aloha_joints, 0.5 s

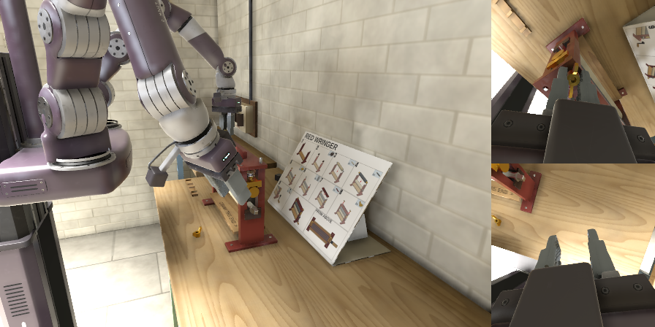R joints 58 23 1 130 -120 -39 44, 333 -391 277, 49 25 -84, 45 -89 -1, 40. L joints -3 33 0 102 0 44 48, 477 163 269, 0 0 -100, 70 -71 0, 17. Torso joints 793. Base. Camera 185 -898 499, 31 90 -30, 95 -32 -1
[-0.059, 0.581, 0.008, 1.779, 0.001, 0.776, 0.834, 0.18, 1.004, 0.400, 0.019, 2.277, -2.099, -0.685, 0.767, 0.42, 0.793, 0.000, 0.000, 0.000]

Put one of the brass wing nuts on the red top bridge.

[-0.058, 0.575, 0.029, 1.773, 0.000, 0.764, 0.000, 0.08, 1.003, 0.400, 0.018, 2.276, -2.101, -0.685, 0.771, 0.42, 0.793, 0.000, 0.000, 0.000]
